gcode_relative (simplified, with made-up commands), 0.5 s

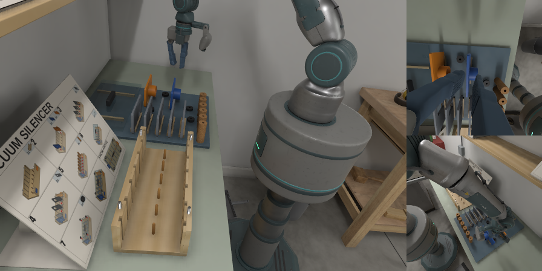R 528 -271 184, -1 0 -100, -99 11 1, 20. Base. Camera 353 820 621, 2 -81 -58, -98 -12 14

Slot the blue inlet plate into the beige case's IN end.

G91 G1 X10.5 Y-8.2 Z-48.3 A0.1 B-0.1 C10.0 S20.4
